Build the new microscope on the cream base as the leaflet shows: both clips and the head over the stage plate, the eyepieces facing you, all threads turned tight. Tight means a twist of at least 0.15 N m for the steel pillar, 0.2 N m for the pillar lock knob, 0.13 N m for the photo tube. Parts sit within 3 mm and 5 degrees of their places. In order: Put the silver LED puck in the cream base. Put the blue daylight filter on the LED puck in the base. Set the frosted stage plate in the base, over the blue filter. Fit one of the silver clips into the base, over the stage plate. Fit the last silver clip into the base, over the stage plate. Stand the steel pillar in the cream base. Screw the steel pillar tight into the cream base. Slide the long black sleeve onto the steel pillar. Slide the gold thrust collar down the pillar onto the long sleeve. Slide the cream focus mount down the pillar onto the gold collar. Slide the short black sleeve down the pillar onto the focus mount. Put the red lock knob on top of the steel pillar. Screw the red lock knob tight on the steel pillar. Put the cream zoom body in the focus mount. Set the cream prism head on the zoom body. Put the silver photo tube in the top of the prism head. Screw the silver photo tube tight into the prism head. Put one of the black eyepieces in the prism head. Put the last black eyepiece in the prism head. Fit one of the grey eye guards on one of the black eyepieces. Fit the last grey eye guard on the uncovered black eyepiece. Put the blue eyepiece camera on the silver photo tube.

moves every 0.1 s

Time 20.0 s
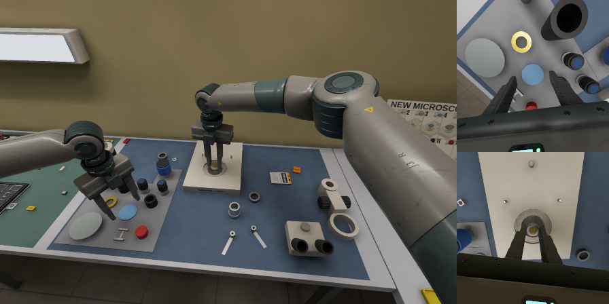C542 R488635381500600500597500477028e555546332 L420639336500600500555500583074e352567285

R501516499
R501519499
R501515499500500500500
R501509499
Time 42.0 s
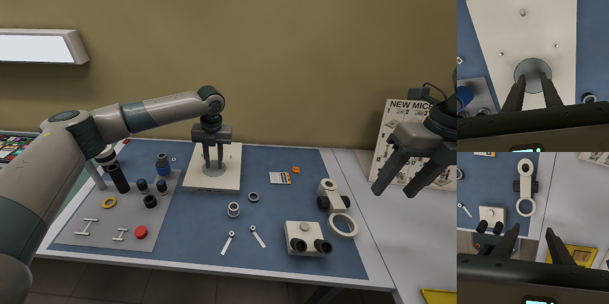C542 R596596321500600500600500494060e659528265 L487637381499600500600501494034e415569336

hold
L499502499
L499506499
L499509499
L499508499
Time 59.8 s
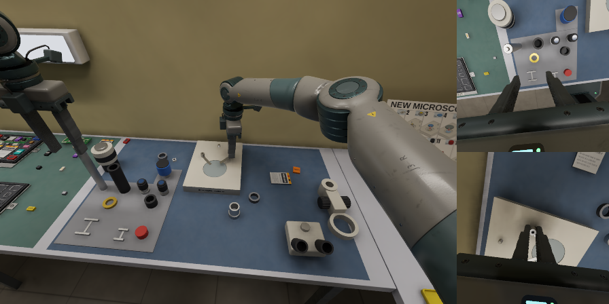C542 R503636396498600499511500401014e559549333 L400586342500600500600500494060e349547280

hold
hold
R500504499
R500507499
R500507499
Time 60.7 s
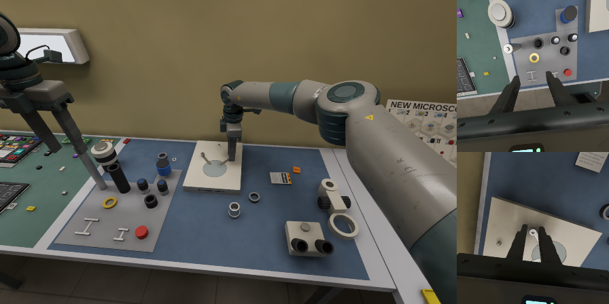C542 R503638396498600499511500401026e559551333 L400586342500600500600500494060e349547280

hold
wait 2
R503482497500499500500 L493497511500487500500
R508465493500496500500 L486495524500473500486
R523452482500490500500e533463496 L479494535500458500500
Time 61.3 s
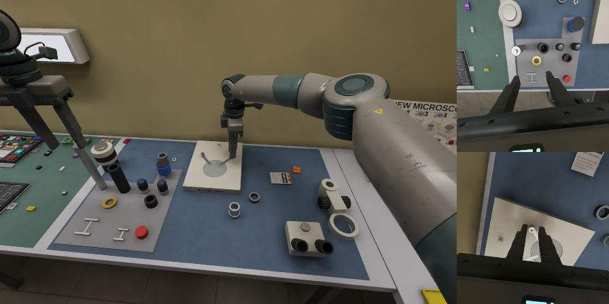C542 R505631395498600499514500401026e561548332 L397585347500600500599500513047e350547282

R539452468500484499534e555456491 L478496538500451500500e510495516
R553457457500479499500e571457485 L479501535501453500500
R559461450500476500500e576463480 L483506529501461501500
R561467447499473500500e575470475 L489507518501475501500
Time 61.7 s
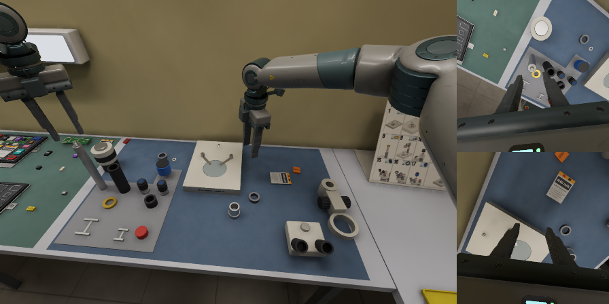C542 R522617381498600500538501407060e584532328 L389586359501600499579500561046e353546287

R562470446499471500500
R563474445499470499500
R564475445499469499500
R565477445499468499500 L501498499
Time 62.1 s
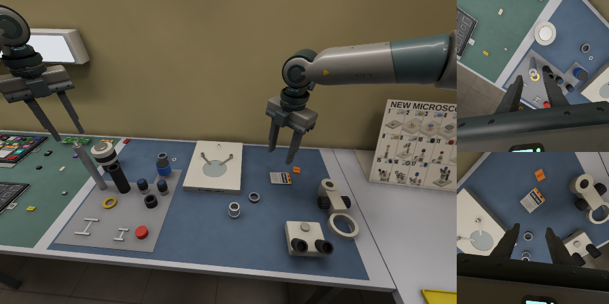C542 R544608363499600500568501427060e611524317 L388587360500600500575500566046e353546287

R564479445499468499500e565494454
R565480445499469499500e562497450
R565481444499469499500e560501446
R565482444499471499500e558506442
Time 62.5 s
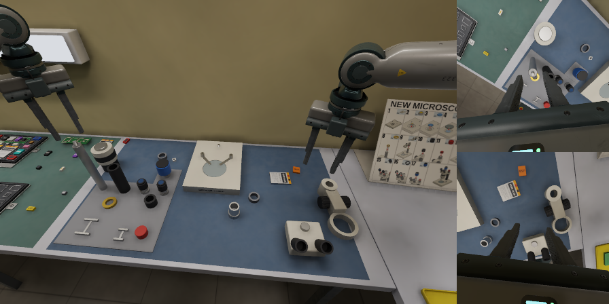C542 R567600345500600501591501458060e634522300 L388587361500600500575500566046e353546287

R565484444499472499500e555510438
R563487446499475500500e550514436
R559489449499478500500e544517437
R550494457499484499500
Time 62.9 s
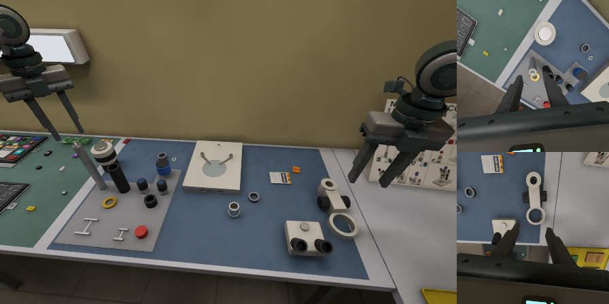C542 R588596328499600501599501486060e654526277 L388587361500600500575500566046e353546288

R538498467499488499500
R523501481
R510501491
hold
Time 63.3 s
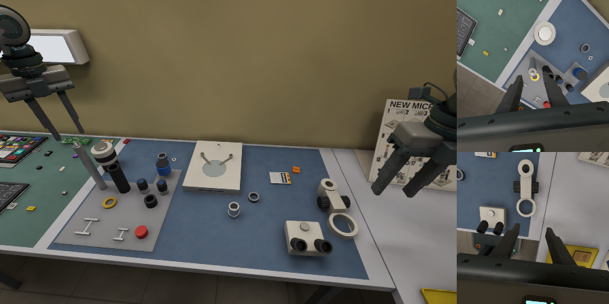C542 R596596322500600501600500493060e660531266 L388587361500600500575500566046e353546288

hold
hold
L500512498
L500525499
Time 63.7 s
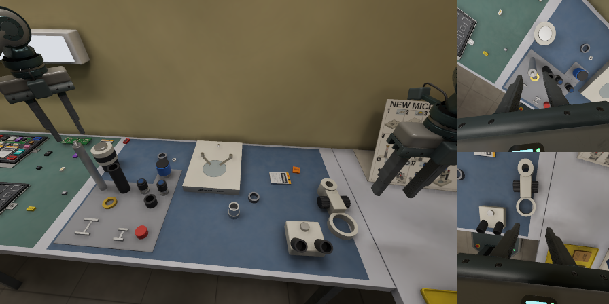C542 R596596322500600500600500493060e660531266 L388589361500600500575500566046e352546288

L499540499
L499545500
L499544499
L500540499
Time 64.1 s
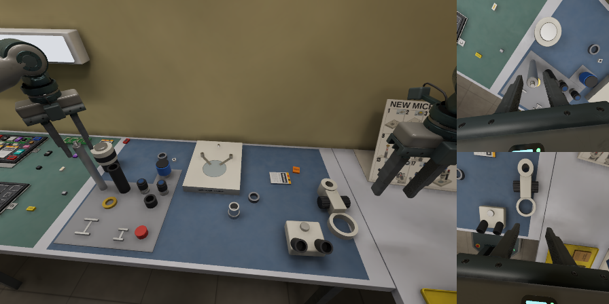C542 R596596322500600500600500493060e660531266 L388605361500600500575500566046e351552286

L500533499
L500528499
L500517499
hold
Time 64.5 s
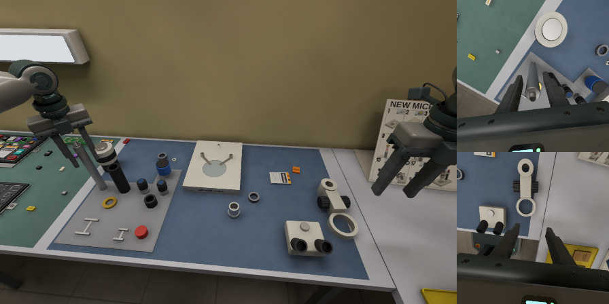C542 R596596322500600500600500493060e660531266 L388614361500600500575500566046e350556285

hold
hold
L500499499500500500460
L500499499500500500460
L500499499500500500460
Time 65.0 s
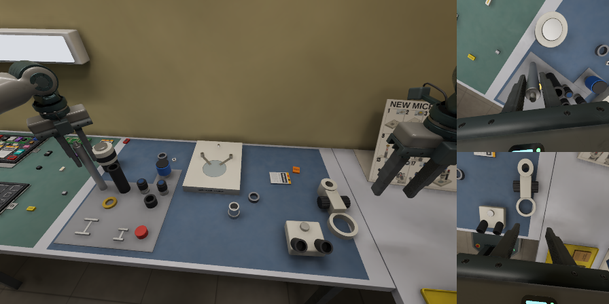C542 R596596322500600500600500493060e660531266 L387614361500600500575500566024e350556285

L500499499500500500476
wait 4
R490496509
R477495519501500500500
R460498534503500500500e472481546
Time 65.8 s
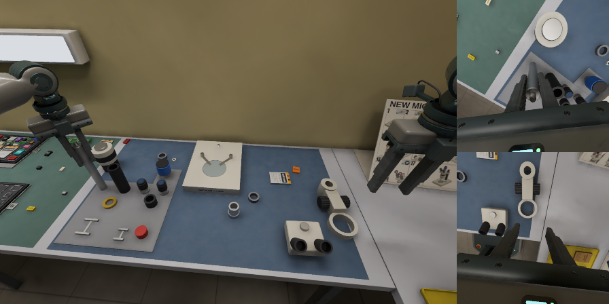C542 R593595325500600500600500493060e658529270 L387614361500600500575500566025e350556285

R448506543504500499470 L500499499
R442512550505500499500
R440515552506499500500
R440517552507499500500e450496559
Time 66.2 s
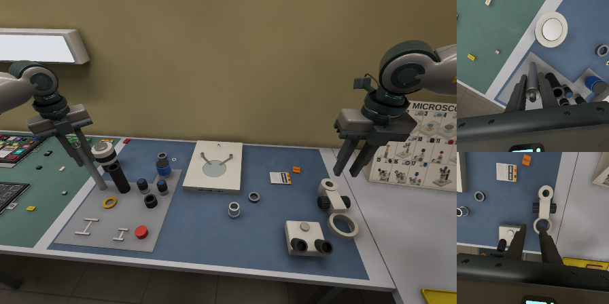C542 R574598340501600505600499493030e644524290 L388614361500600500575500566025e351556285

R440519552507500500500e448499556 Le501497501
R440519552507500500500e445502553
R440520552507500500500e444507549
R441521552508500500500e442510545
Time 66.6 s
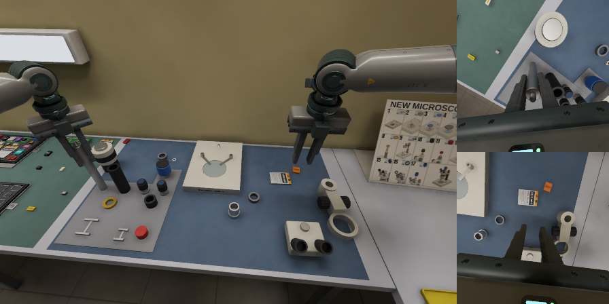C542 R552605358502599512600499494030e624524309 L388614361500600500575500566025e350555284

R441521552508500500500e440513542
R442521552508500500500e440516538
R442522552508500500500e438519535
R442522552508500500500e436521531
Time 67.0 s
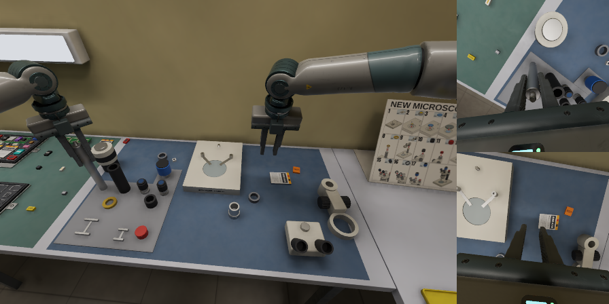C542 R531613376502598520600499493030e602528322 L388614361500600500575500566025e351555284

R442523552508499500500e433525528
R442523552508499500500e430527524
R443524552507500500500
R444524552507500500500
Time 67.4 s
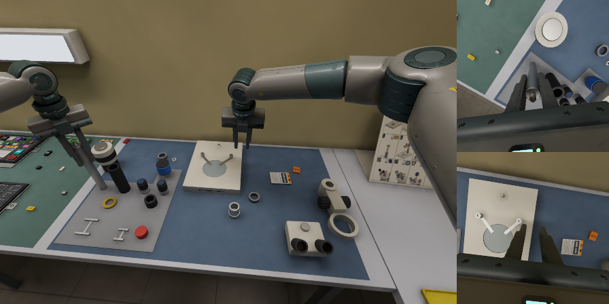C542 R510621394502596527600499494030e578537330 L388614361500600500575500566025e351555284

R446525550507500500500
R453524544
R463521536505500500500
R479513522
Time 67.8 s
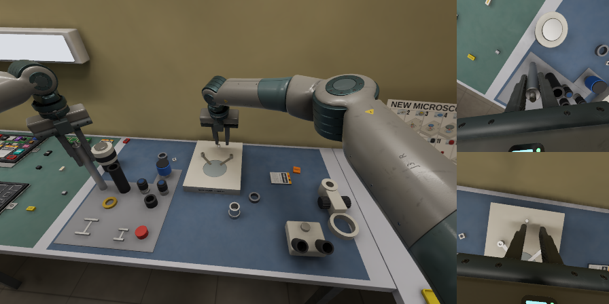C542 R492630409503595532600499494030e553549332 L388614360500600500575500566025e351555284

R492506510
hold
hold
hold
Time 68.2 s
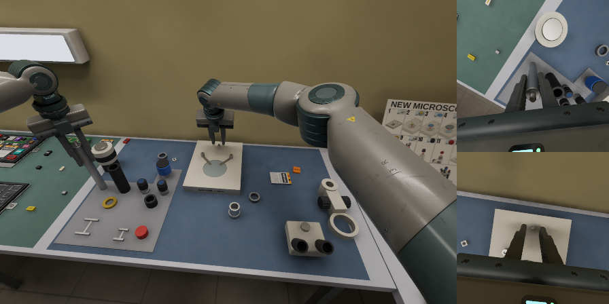C542 R490632412503594534600499494030e549552332 L388614360500600500575500566025e351555284

R501504502
R501509504
R502513505
R502513505501500501500
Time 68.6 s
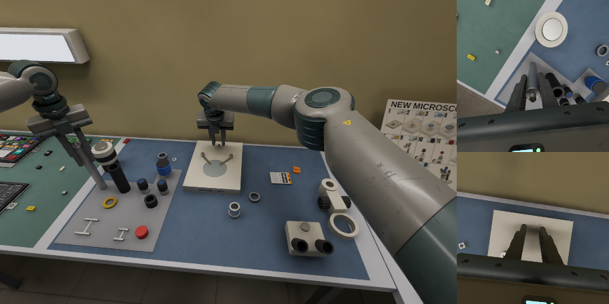C542 R490635413503594534600500494030e548554331 L388614361500600500575500566025e351555284

R502508503
hold
hold
R501499499
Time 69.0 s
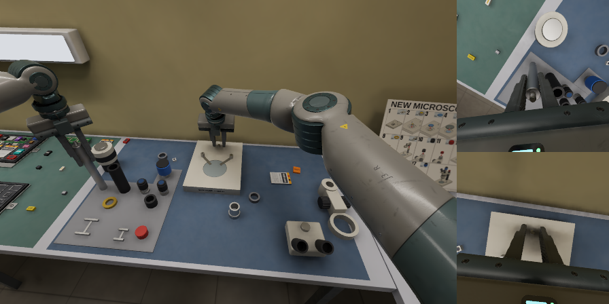C542 R490637414502594534600500494030e548556331 L388614360500600500575500566025e351555284

R501499499500500500470
hold
hold
hold
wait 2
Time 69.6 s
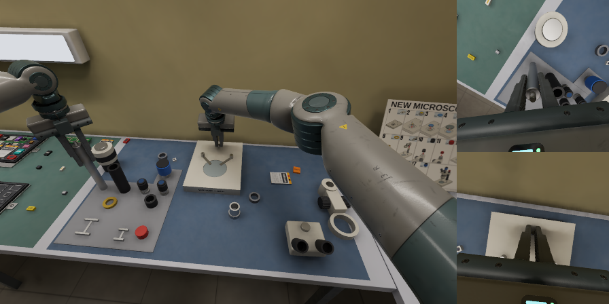C542 R490637415502594534600500494009e547556331 L388614361500600500575500566025e351555284

R501499494
R500499489
R500499484
R499499478
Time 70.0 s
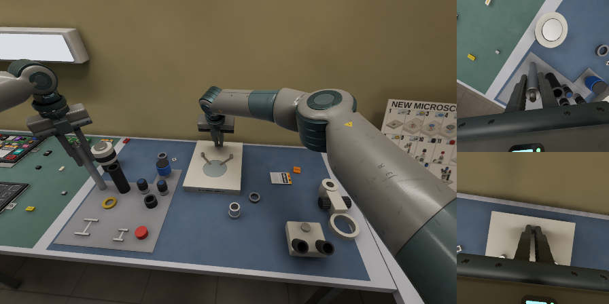C542 R490637413502593536600500494009e550555331 L388614360500600499575500566025e351555284

R499499475
R499499475
R498499476
R498499478
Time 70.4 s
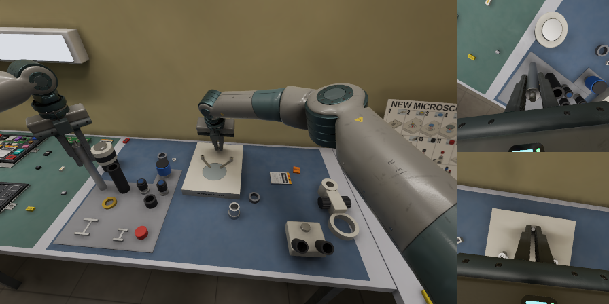C542 R490637407502593536600500494009e554552332 L388614360500600500575500566025e351555283

R498499482
R498499486
hold
hold
R500499499498500500513
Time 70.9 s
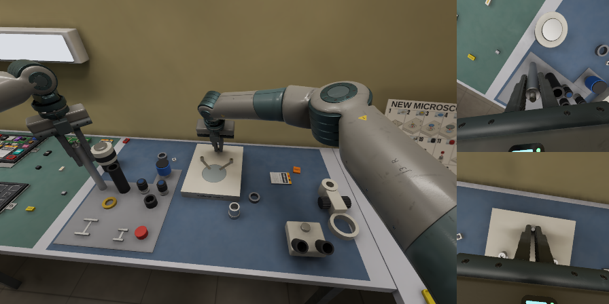C542 R490637406502593536600500494009e555551332 L388614360500600499575500566025e351555283

R502498506498501500500
R503498509
hold
R501500501
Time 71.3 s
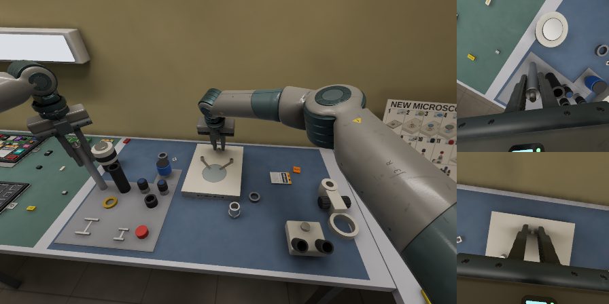C542 R490637408503594535600500493022e553553332 L388614361501600500575499566025e351555284

hold
hold
R501498499500500500478
hold
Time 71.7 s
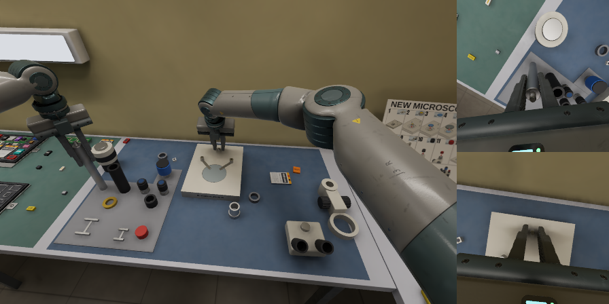C542 R490637409503594534600500493017e553553332 L388614361500600500575500566025e351555284

hold
hold
R501499497
R500499493
R500499488
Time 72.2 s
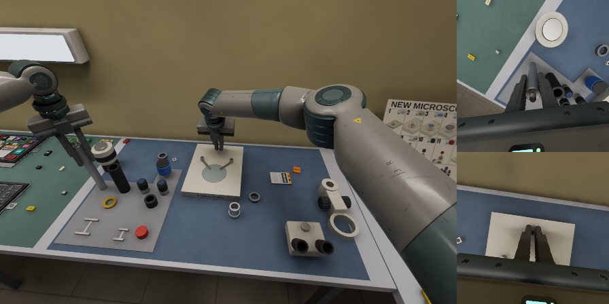C542 R490637408503594535600500493009e553553332 L388614360500600499575500566025e351555284

R499499484
R499499479
R498499477
R499499479
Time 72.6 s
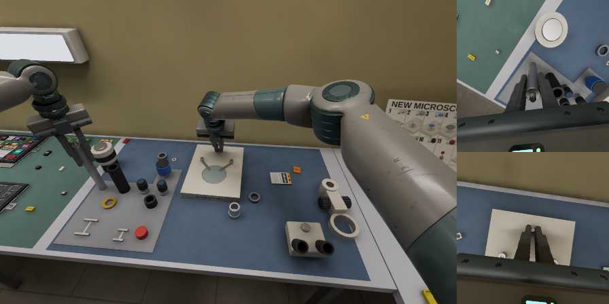C542 R490637404503593537600500493009e556550332 L388614360500600499575500566025e351555284

hold
hold
hold
R498499491497500500517 L501483499
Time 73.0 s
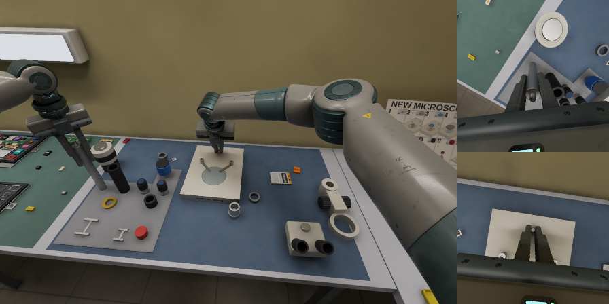C542 R490637403503593536600500493009e557550332 L388614360500600499575500566025e351555284

R499497490 L503467501501499500500
R503487484 L512457511501495500500
R510475474497500501500 L525458522501491500500
R527463465497500501500 L542467535500485500500e535485549
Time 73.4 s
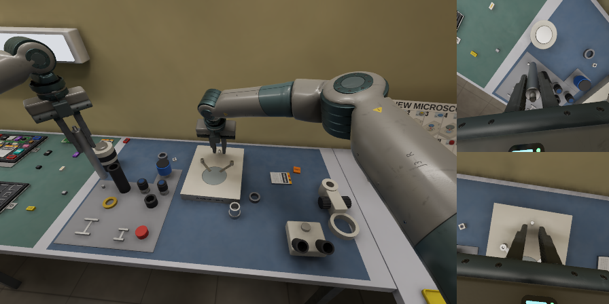C542 R492632398503594535600500493026e560547332 L393601365501600500570500571025e354552289

R544464459495500501534e553465493 L554474545500481501500e543485556
R556467454494500501500 L564482548500477501500e552487559
R561470451493500500500 L568485546501475501500e555489555
R562471449493500500500 L570488541501472500500e557491550
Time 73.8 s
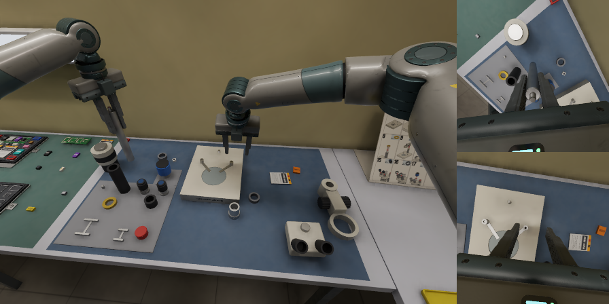C542 R511621383502596529600500493060e581534329 L414596382500600499548501588025e369547308

R562473448492500500500 L571489537501471500500e560490546
R564474448492500500500 L574492533501470500500e563492543
R565475449492500500500 L577493530501470500500e566492539
R565476449492500501500 L579496526501470500500
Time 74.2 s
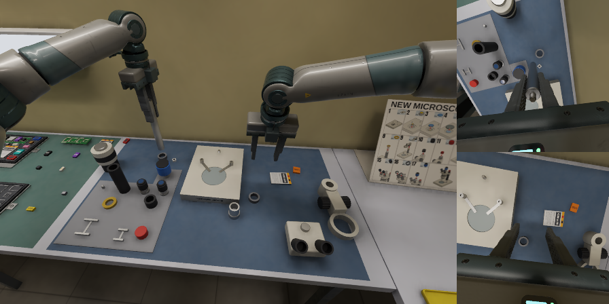C542 R533612367501598521600500493060e605526320 L439594395500600499513501599025e390543324

R565478449492500501500 L580497522501471500500
R565478449492500501500 L580499518501472500500
R566479449492500500500e558494454 L581500514501473500500
R566479449492500500500e556496450 L580503509501475500500
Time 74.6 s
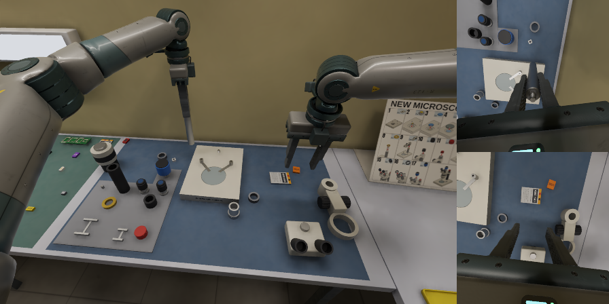C542 R555605350500599513600501493060e627523305 L466594403500600499479501598025e413542334

R566480449492500500500e553498446 L578506504501478500500
R565481449493500500500 L565511500501482500500
R564482450493500500500 L550514497501487500500
R562484452494500500500 L528510497
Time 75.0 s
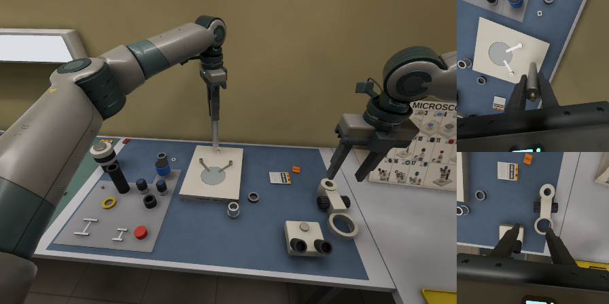C542 R578599334499600506600501493060e646524285 L488598404499600500460500592025e433543339

R556486456494500500500 L511504498501497499500
R546491463e527513454
R535495471497500499500
R521498482498500499500
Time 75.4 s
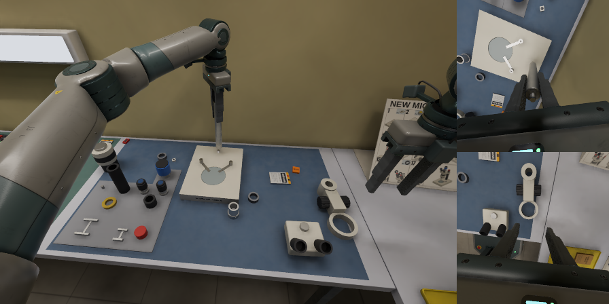C542 R594596322499600502600501493060e659529267 L490599404500600500458500591025e435545339

R510500491
hold
L499498498
L499498498
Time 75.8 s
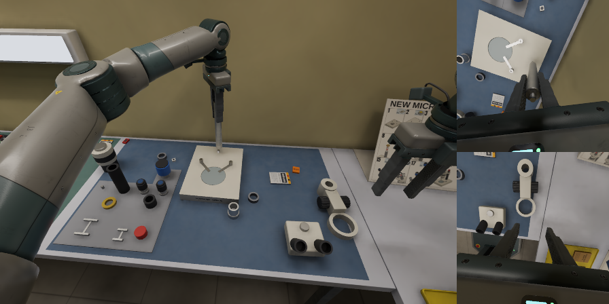C542 R596596321500600500600500493060e660530265 L490599404500600500458500591025e435545339

hold
hold
L498498498
R498498499
hold
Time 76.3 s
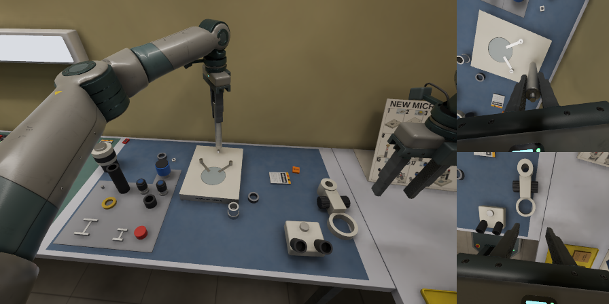C542 R596596321500600500600500493060e660530265 L490599404500600500458500591025e434545339

hold
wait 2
L498502499
L497507499
L497509499
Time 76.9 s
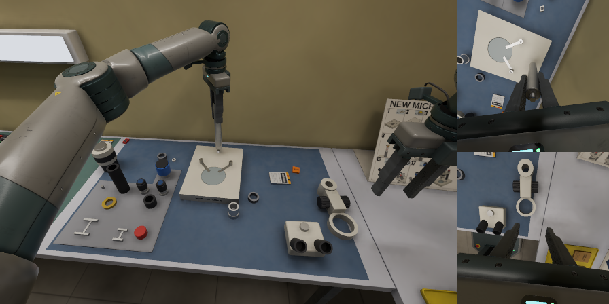C542 R596596321500600500600500493060e660530265 L489601404500600500458500591025e434545339

L498508499499500500500e504504500
L499507499e505502500
L499506499
L499504499
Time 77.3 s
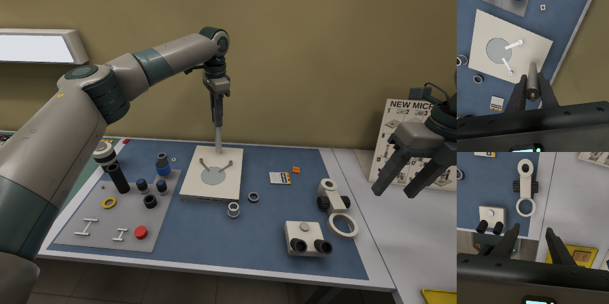C542 R596596321500600500600500493060e660530265 L489604404500600499458501591025e434547339

hold
hold
hold
L499499499500523500500
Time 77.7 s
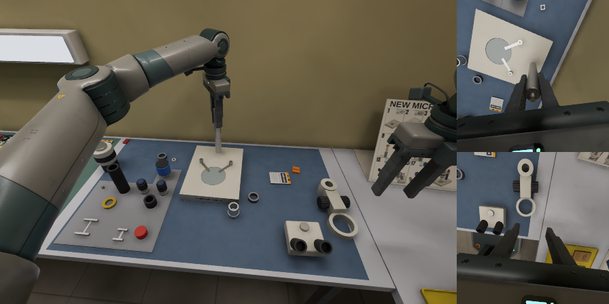C542 R596596321500600500600500493060e660530265 L489605404500600500459500591025e434547340

L499499499500546500500
L499499498500564500500
L499499498500568500500e501501499
L499499498500569500500
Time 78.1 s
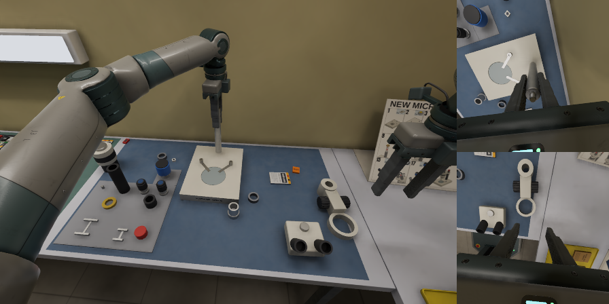C542 R596596321500600500600500493060e660530265 L489605404500600500531500595025e434548339

L499499498500569500500
L498499498500569500500e502502500
L498499498500569500500
L498499498500569500500e502500500
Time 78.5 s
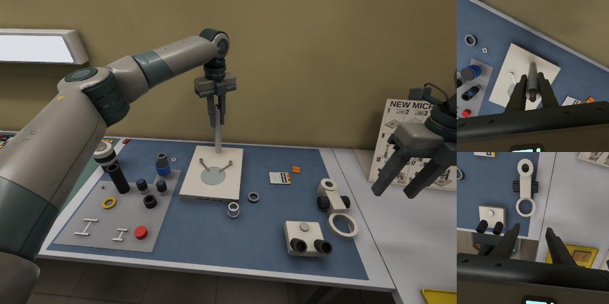C542 R596596321500600500600500493060e660530265 L489605404500600500591500541025e433548339

L498499498500569500500
L498499498500569500500
L498499498500569500500e503499500
L497499498500569500500
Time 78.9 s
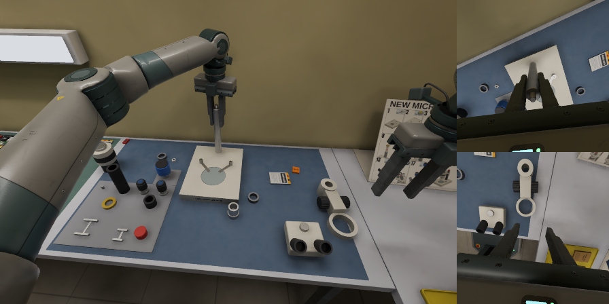C542 R596596321500600500600500493060e660530265 L489605404500600500591500459025e433548339

L497499498500569500500
L497499498500569500500
L497499499500569500500e503501500
L497499499500569500500
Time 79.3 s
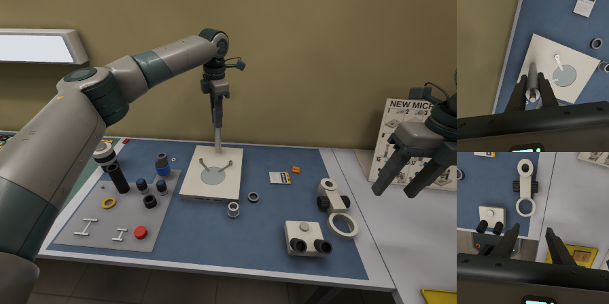C542 R596596321500600500600500493060e660530265 L489605404500600500531500405025e433548339

L497499499500569500500
L497499499500569500500
L497499499500569500500e505500501
L497499499500565500500
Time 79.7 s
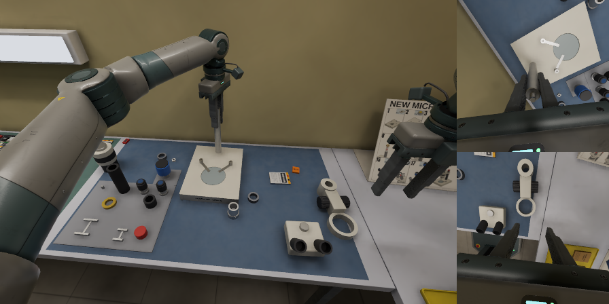C542 R596596321500600500600500493060e660530265 L489605404500600500450500414025e433548340

L497499500500546500500
hold
hold
hold
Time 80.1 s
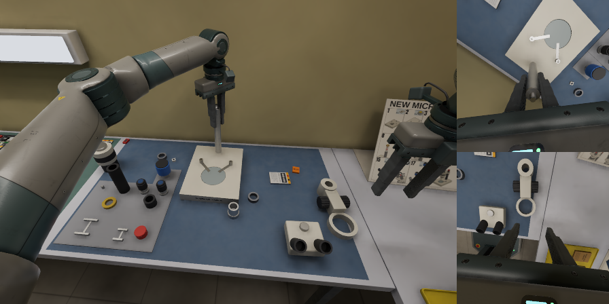C542 R596596321500600500600500493060e660530265 L489605404500600500426500433025e433548340

hold
L497500499500477500510
L496500499500455500500e501500500
L496500498500438500500e500500500
L497499498500434500500e501499500
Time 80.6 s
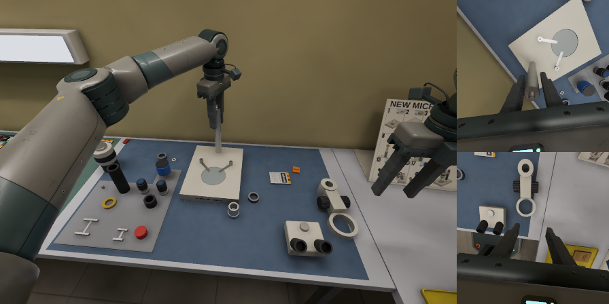C542 R596596321500600500600500493060e660530265 L489605404500600500460500408035e433548339

L499499497500433500500
L499499498500433500500
L500499498500433500500e504499500
L499499498500433500500
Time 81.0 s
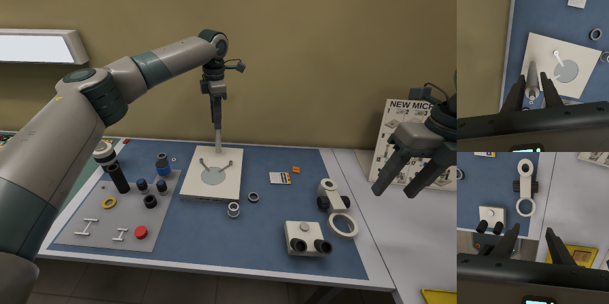C542 R596596321500600500600500493060e660530265 L489605404500600500539500408035e432548339

L499499498500433500500
L500499498500433500500
L500499499500433500500
L500499499500433500500e505500500
